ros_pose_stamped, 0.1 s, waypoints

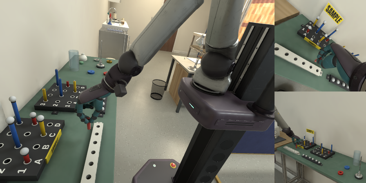R 518 109 938, 0 0 -100, 100 -1 0, 1, tips 17 43 123, 22 58 123, 4 61 122, -10 40 66, -22 39 59. Base. Camera 455 516 1283, -17 -87 -47, -98 11 15
pose: {position: {x: 0.5180, y: 0.1087, z: 0.9381}, orientation: {x: 0.711, y: 0.703, z: 0.000, w: 0.000}}
gripper: {position: 0.0010}
thumb: {thumb_x: 0.0165, thumb_y: 0.0433, thumb_z: 0.1231}
index: {index_x: 0.0219, index_y: 0.0576, index_z: 0.1231}
middle: {middle_x: 0.0039, middle_y: 0.0609, middle_z: 0.1221}
ring: {ring_x: -0.0098, ring_y: 0.0403, ring_z: 0.0664}
little: {little_x: -0.0216, little_y: 0.0394, little_z: 0.0593}
base: {forward: 0.0000, left: 0.0000, turn_left: 0.000}

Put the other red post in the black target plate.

pose: {position: {x: 0.5408, y: 0.0723, z: 0.9430}, orientation: {x: 0.710, y: 0.704, z: 0.003, w: 0.003}}
gripper: {position: 0.0000}
thumb: {thumb_x: 0.0153, thumb_y: 0.0558, thumb_z: 0.1178}
index: {index_x: 0.0214, index_y: 0.0536, index_z: 0.1217}
middle: {middle_x: 0.0042, middle_y: 0.0539, middle_z: 0.1195}
ring: {ring_x: -0.0098, ring_y: 0.0403, ring_z: 0.0665}
little: {little_x: -0.0210, little_y: 0.0397, little_z: 0.0598}
base: {forward: 0.0005, left: -0.0009, turn_left: -0.001}
